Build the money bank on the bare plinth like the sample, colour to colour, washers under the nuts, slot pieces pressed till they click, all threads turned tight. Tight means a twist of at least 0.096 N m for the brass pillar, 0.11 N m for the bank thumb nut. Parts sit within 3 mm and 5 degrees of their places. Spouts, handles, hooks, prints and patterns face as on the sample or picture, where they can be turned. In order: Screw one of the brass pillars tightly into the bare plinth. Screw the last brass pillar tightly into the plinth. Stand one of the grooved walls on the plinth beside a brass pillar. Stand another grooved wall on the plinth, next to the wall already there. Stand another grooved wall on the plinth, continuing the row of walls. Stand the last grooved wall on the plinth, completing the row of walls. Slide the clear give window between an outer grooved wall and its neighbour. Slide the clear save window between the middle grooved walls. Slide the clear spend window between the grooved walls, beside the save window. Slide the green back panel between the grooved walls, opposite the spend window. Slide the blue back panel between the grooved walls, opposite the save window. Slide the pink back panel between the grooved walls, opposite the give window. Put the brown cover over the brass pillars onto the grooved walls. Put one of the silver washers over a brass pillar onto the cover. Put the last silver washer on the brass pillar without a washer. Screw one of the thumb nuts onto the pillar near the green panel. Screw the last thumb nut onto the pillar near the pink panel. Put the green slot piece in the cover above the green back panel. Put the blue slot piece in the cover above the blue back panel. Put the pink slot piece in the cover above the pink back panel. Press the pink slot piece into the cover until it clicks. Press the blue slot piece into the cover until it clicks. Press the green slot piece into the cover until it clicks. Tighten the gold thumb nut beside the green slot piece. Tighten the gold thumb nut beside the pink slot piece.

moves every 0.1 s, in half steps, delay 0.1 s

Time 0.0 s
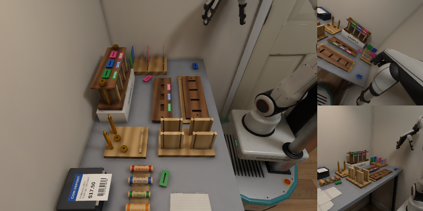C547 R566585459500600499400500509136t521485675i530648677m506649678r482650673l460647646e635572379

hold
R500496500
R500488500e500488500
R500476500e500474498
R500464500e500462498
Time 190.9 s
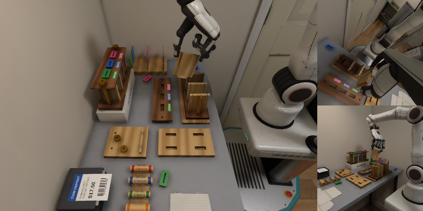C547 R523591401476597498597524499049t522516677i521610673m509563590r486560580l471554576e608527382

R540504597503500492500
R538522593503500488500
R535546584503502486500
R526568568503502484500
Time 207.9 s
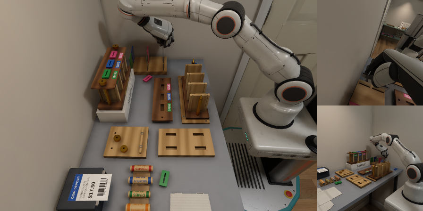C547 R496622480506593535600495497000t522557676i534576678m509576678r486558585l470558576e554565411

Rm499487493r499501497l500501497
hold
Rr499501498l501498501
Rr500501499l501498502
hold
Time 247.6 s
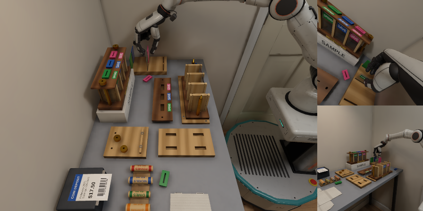C547 R474624461497600499400497501024t522543676i534589678m509590678r486557594l469555584e605558425

R496502504
hold
hold
hold
hold
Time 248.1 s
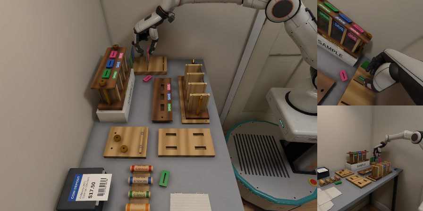C547 R473624462495600500400495501024t522543676i534589678m509590678r486557594l469555584e604558426

R502498498
R502498496
hold
R502496498
hold
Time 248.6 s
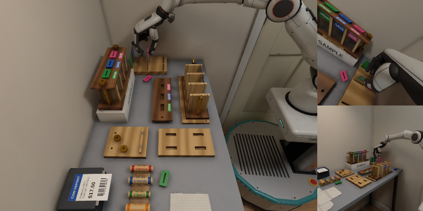C547 R473624461495600500400495501024t522543676i534589678m509590678r486557594l469555584e605558425

hold
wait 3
R504508500t500504501i500494500m500494500
R504516500
R504526500t500504500i500494499m500494499
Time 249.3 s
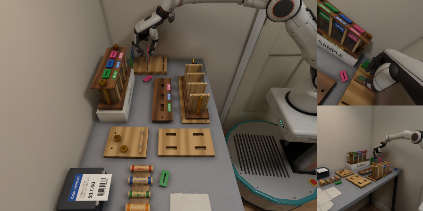C547 R473626461495600500400495501019t522545677i534586678m509586678r486557594l469555584e605558425

R502530500t500506500i500494500m500494500
R502526500t500506500i500495500m500494500
R502514500i500495500m500495500
R502506500t500506500i500494500m500494500
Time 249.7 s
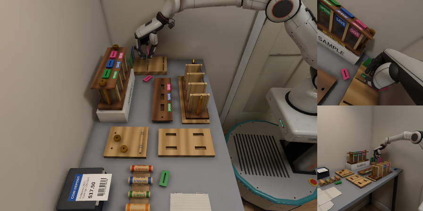C547 R473632462495600500400495501005t522552677i534579678m509579678r486557594l469555584e604558426

Rt499506500i500495500
R502498498t500505498i499498499m499498499
Rt501514495i498495497m499494496r500500497l501501498
Rt502522491i497490495m499490494r500500496l501501496
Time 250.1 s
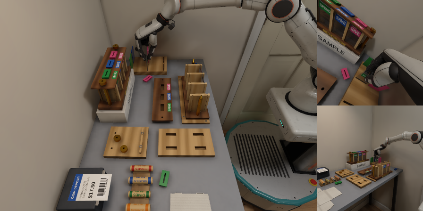C547 R473632462495600500400495501000t522554677i534576678m509576678r486557594l469555584e604558426

R502496500t503525490i497488495m499489494r500500496
R502488500m499488494r500500496l501501496
R502478500r500500496l501501497
R502466498r500501496l501501497
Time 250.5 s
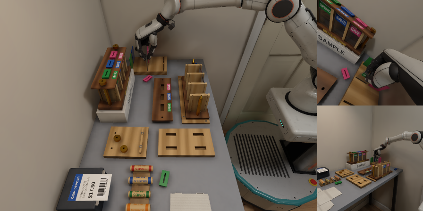C547 R473630462495600500400495501000t522556676i533576678m510575678r486557587l470557578e605558425

R502458498r500501496l500501497
R502460498
R502470500r499501496l500501497
R502484500
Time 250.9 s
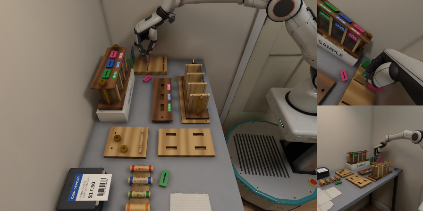C547 R473623462495600500400495501000t522556676i533576678m510575678r486558584l470558575e605557425

Rr499501497l500501497
hold
Rr500502498
Rl501498502
hold
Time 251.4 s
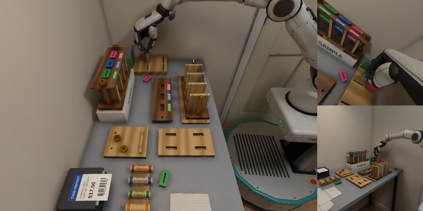C547 R473622462495600500400495501000t522556676i533576678m510575678r486560580l469558573e605557425

hold
Rl502498502
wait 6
R507478492502500500500
R515458483
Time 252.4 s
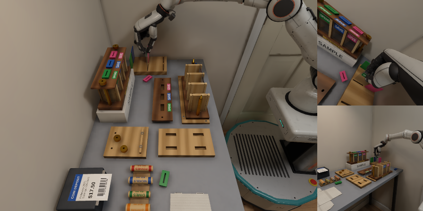C547 R473621461495600500400495501000t522556676i533576678m510575678r486560580l470556575e605557425

R535448460502500500500
R552456439
R561462426502500500500
R565472424504498498500
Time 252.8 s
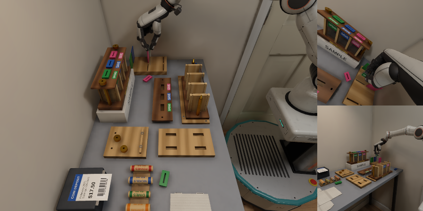C547 R482612452495600501400495501000t522556676i533576678m510575678r486560580l470556575e618543417

R565476424
R565478422
R565476422502500498500
R565478424
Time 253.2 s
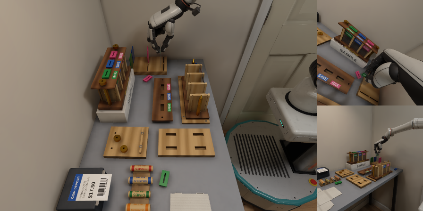C547 R496607435494600503400494500000t522556676i533576678m510575678r486560580l470556575e634533407

R567476422
R565478424502498496500
R565478422
R565478422
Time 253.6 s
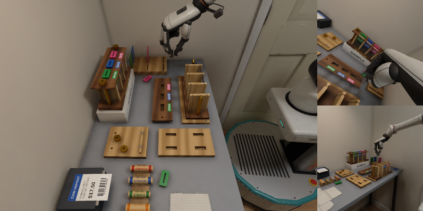C547 R510602419494600506400494500000t522556676i533576678m510575678r486560580l470556575e651527400

R567476422500498498500
R567476422502498498500
R565476424
R563478424
